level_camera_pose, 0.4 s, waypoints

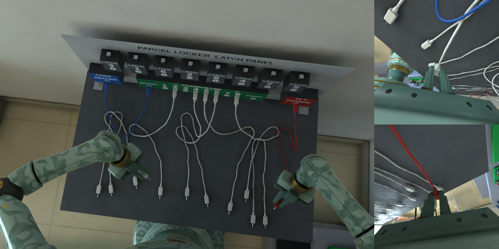R 302 1125 -25, -28 85 -44, 83 -2 -56, 13. L -155 1124 68, 41 85 -32, 63 0 78, 13. Base. Camera 1203, 0 98 21, 100 0 0
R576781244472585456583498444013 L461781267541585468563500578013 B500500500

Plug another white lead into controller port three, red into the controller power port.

R561776256452585481536499407000 L474776277552585491519499598000
